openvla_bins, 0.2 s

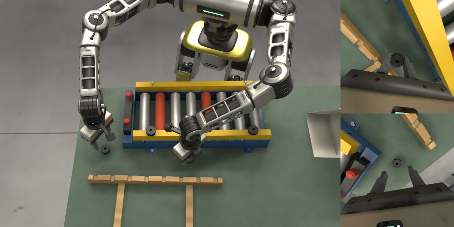R -242 93 1262, 1 54 84, -57 69 -44, 56. L 64 157 1258, 1 54 84, 74 -56 36, 32. Base. Camera 1204, -1 -54 -84

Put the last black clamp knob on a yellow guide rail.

128 136 143 128 130 131 131 128 128 128 128 128 128 0 128 128 128
